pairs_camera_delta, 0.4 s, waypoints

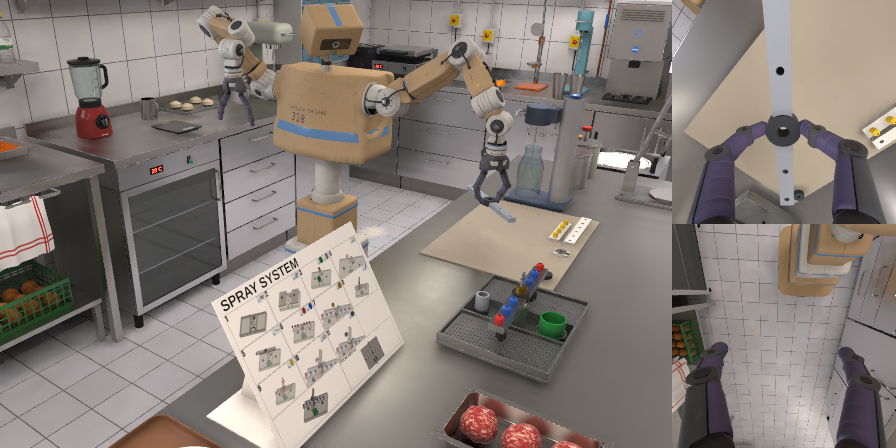R -350 -367 2044, -1 92 40, 83 23 -51, 126, tips 0 -74 146, 0 74 147. L 473 -76 1796, -1 91 40, 97 -8 22, 33, tips 0 24 146, 0 -25 146. Base. Camera 774, 1 -92 -40

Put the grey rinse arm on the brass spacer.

R: rotation rx=+0.1 ry=+0.0 rz=+0.0 | L: position x=+46 y=-29 z=-55 rotation rx=+0.3 ry=-27.9 rz=-12.6 grip=-14 thumb thumb_x=+0 thumb_y=-21 thumb_z=-8 index index_x=+0 index_y=+32 index_z=-14 | base forward=+0 left=+0 turn_left=+0.0
